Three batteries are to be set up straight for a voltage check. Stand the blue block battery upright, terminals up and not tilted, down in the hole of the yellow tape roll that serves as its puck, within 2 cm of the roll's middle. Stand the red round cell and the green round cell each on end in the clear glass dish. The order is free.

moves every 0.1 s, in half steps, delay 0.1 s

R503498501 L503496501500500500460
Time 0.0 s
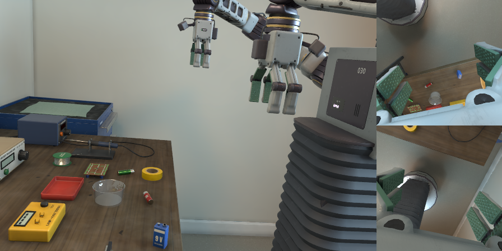C514 R509513520500600501491499600112e572470598 L542525406500600500509500400112e621483345

L501498502500498500460
L496502502500492500460
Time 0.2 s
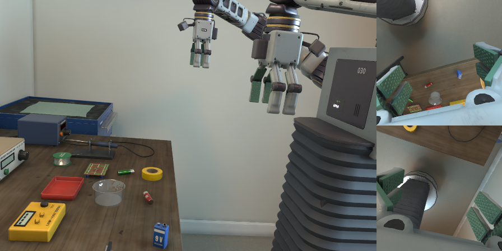C514 R510513520501600501491499600112e572470598 L542525405500600500509500400098e621483345

L487510497500484500460
L477518494500478500479
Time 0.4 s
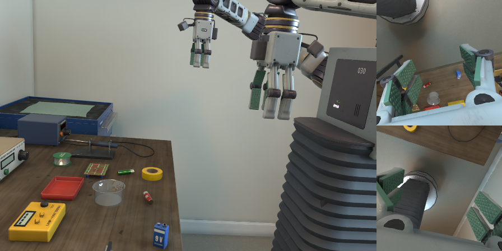C514 R510513520501600501491499600112e572470598 L541526405500600500515500401058e620483346

L463528489500472500500
L452538488500464500500
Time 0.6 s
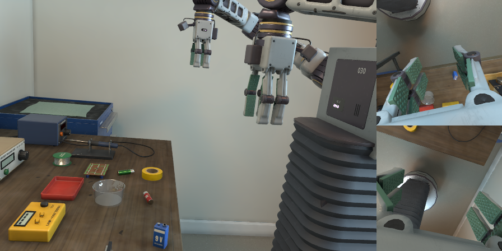C514 R510513520501600501491499600112e572470598 L537530404501600500525500403057e618483346

L441550485501458502500
L433556482499456503500e458498519
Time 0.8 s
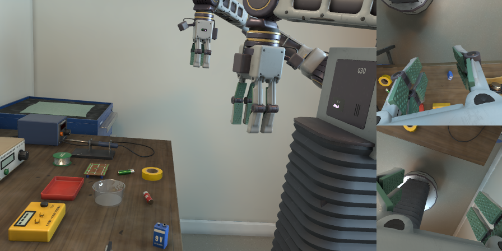C514 R509513520501600501491499600112e572470598 L530536402501600500540500409057e614484348

L430560481498456501500e452496524
L428560482499454503500e448502526
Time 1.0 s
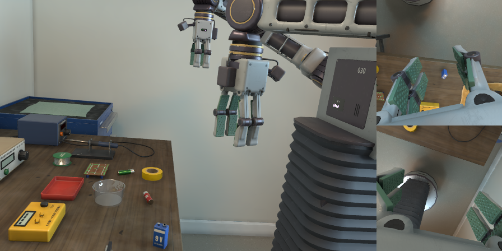C514 R509513519501600501491499600112e572470598 L522542400501600500555499417057e609483350

L428562482501454502500e447506529
L428564482501454502500
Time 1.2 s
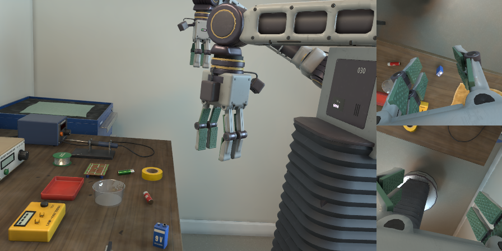C514 R509513520501600501491499600112e572470598 L514550397501600500569499428057e604483353

L433566482499456503500
L436564483499456503500
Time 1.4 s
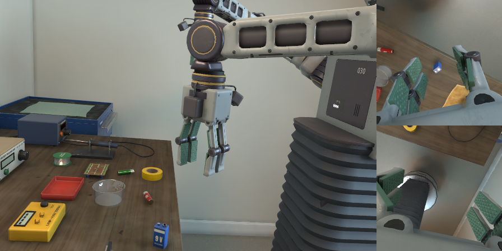C514 R509513520501600501491499600112e572470598 L504559395501600500583499444057e598485357

L444558486499460503500
L456550488499466503500
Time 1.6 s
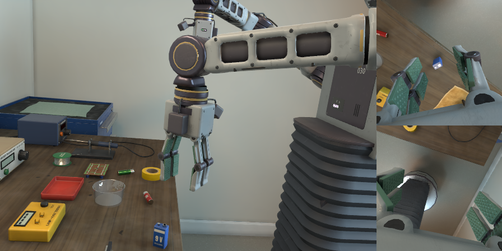C514 R509513520501600501491499600112e572470598 L499565393501600500589499454057e592488360

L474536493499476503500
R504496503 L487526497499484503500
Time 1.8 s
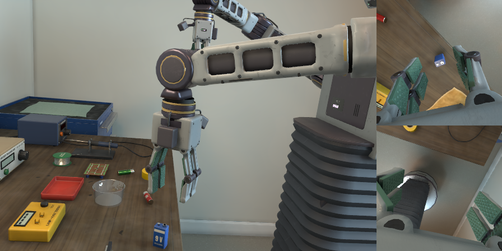C514 R509513520501600501491499600112e572470598 L496569392501600500593499463057e590490362

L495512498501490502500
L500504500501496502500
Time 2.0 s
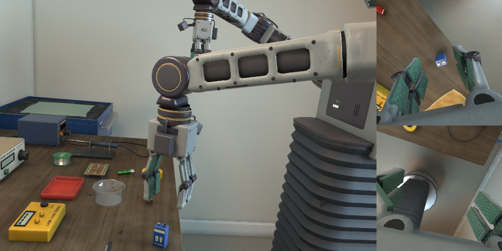C514 R510513520501600501491499600112e572470598 L495571392501600500594499467057e589491362

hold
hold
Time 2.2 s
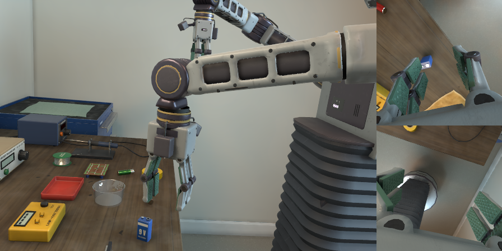C514 R510513520501600501491499600112e572470598 L495572392500600500595500467057e589491362

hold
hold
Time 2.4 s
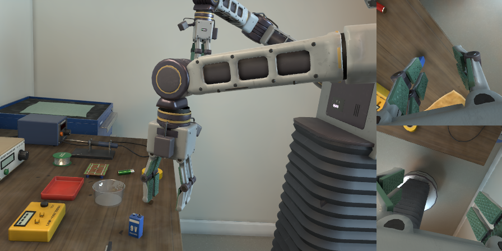C514 R510513520501600501491499600112e572470598 L495572392500600500594500467057e589491362

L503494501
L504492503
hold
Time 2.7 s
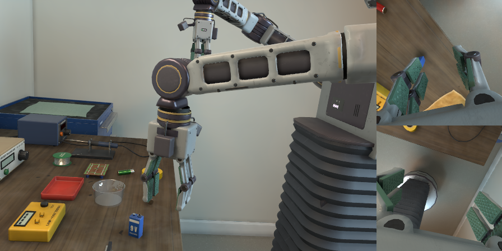C514 R510513520501600501491499600112e572470598 L495571392500600500594500467057e589490362

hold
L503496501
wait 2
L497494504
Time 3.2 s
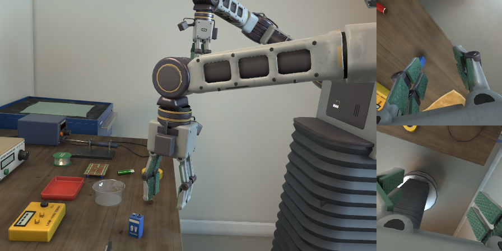C514 R510513520501600501491499600112e572470598 L495571392500600500594500467057e589490362

L488490508
L475486517
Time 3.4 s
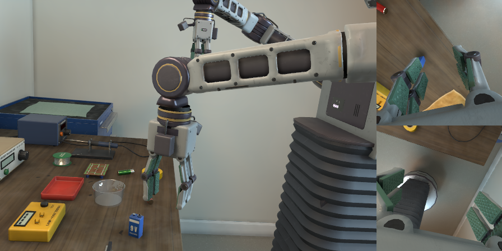C514 R510513520501600501491499600112e572470598 L494571392500600500594500467057e588490363

L462482523500502500500
L457486526
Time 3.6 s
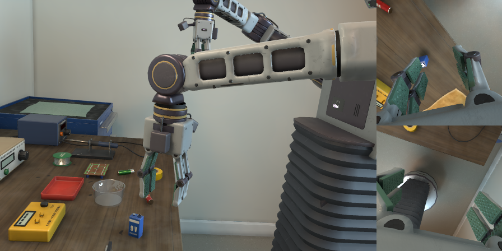C514 R510513520501600501491499600112e572470598 L491569394500600500594500467057e584490367

L455494527500502500500
L468508521e465510542
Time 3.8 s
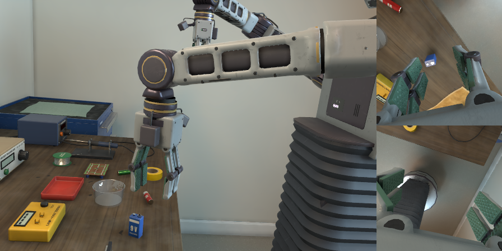C514 R509513520501600501491499600112e572470598 L486568397501600500594499466057e580491372

L484516513499502503500
L496510502
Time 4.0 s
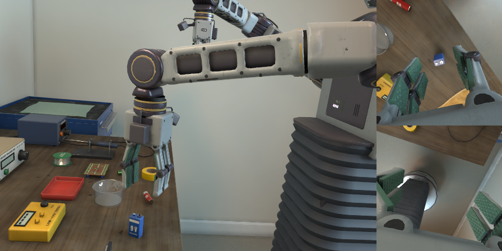C514 R509513520501600501491499600112e572470598 L482570399501600500594499466057e578492374

hold
L504498500500500500500
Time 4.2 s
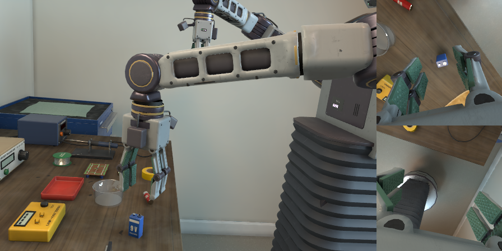C514 R510513520501600501491499600112e572470598 L482571399500600500594500465057e578492374

hold
L501498502500500500485
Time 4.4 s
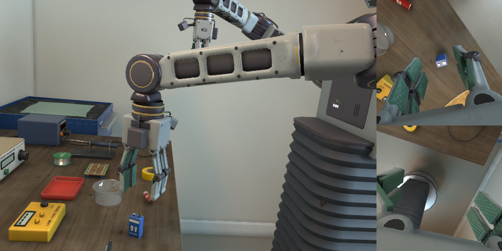C514 R510513520501600501491499600112e572470598 L482571399500600500594500465057e578492374

L501508497
L502524495
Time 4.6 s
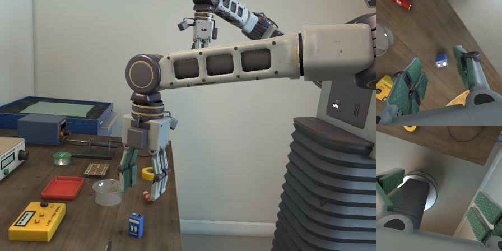C514 R510513520501600501491499600112e572470598 L481571399500600500594500465054e577493374

L502548495
L501564497
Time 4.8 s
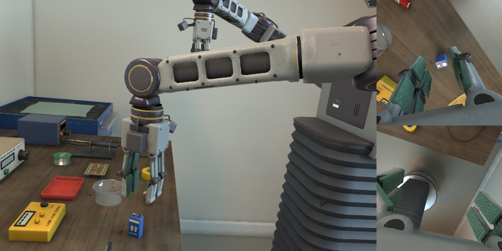C514 R510513520501600501491499600112e572470598 L481575398500600500594500465042e577495375

L502556499
L502534499
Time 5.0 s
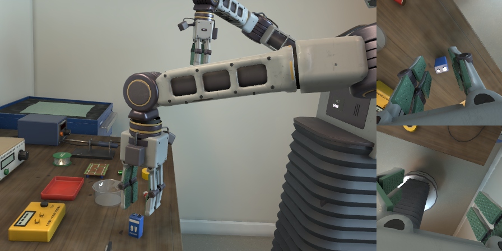C514 R509513520501600501491499600112e572470598 L481585398501600500594499465042e576499375

L503514501
L503506501501500502460
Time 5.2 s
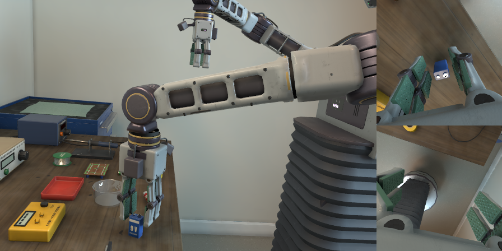C514 R509513520501600501491499600112e572470598 L481586398500600500594500465042e576500375

L503502501500500500460
L504498500500500500460
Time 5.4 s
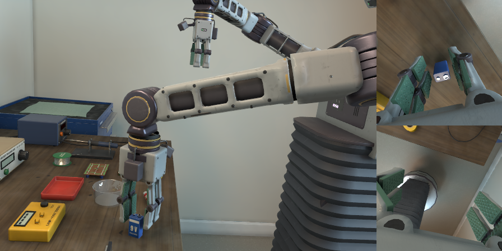C514 R510513520501600501491499600112e572470598 L481587398500600500594500465033e576500375

L503496501500500500467
hold
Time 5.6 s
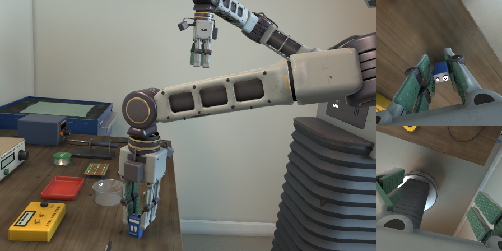C514 R510513520501600501491499600112e572470598 L481587398500600500594500465025e576500375

hold
hold
